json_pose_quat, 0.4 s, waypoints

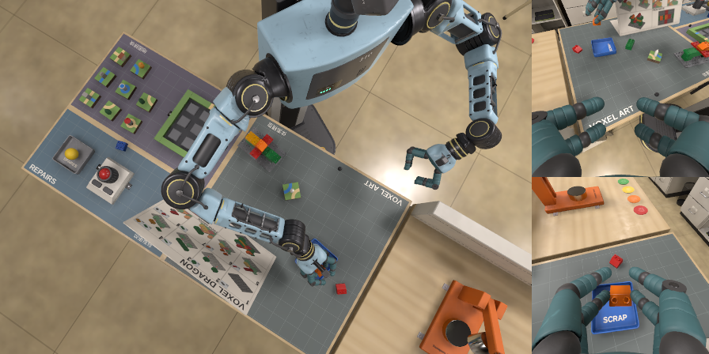R 567 -259 145, 70 17 -70, 25 -97 1, 22, tips 19 -19 131, 19 19 131, -19 21 131, -19 -22 131. L 429 113 182, 6 -77 -64, -100 -9 0, 34, tips 19 25 109, 19 -25 110, -19 -25 110, -19 25 110. Base. Camera 356 -337 1115, -14 6 -99, 47 88 -1
{"right": {"position": [0.567, -0.259, 0.145], "rotation": [0.044, -0.914, -0.118, -0.387], "gripper": 0.022, "thumb": [0.019, -0.019, 0.131], "index": [0.019, 0.019, 0.131], "middle": [-0.019, 0.021, 0.131], "ring": [-0.019, -0.022, 0.131]}, "left": {"position": [0.429, 0.113, 0.182], "rotation": [0.288, 0.668, -0.612, 0.311], "gripper": 0.034, "thumb": [0.019, 0.025, 0.109], "index": [0.019, -0.025, 0.110], "middle": [-0.019, -0.025, 0.110], "ring": [-0.019, 0.025, 0.110]}, "base": [0.000, 0.000, 0.000]}

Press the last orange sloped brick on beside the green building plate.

{"right": {"position": [0.504, -0.159, 0.154], "rotation": [0.115, -0.880, -0.273, -0.372], "thumb": [0.019, -0.020, 0.131], "middle": [-0.019, 0.007, 0.126], "ring": [-0.019, -0.007, 0.127]}, "left": {"position": [0.429, 0.112, 0.181], "index": [0.019, -0.025, 0.109], "middle": [-0.019, -0.025, 0.111], "ring": [-0.019, 0.026, 0.109]}}
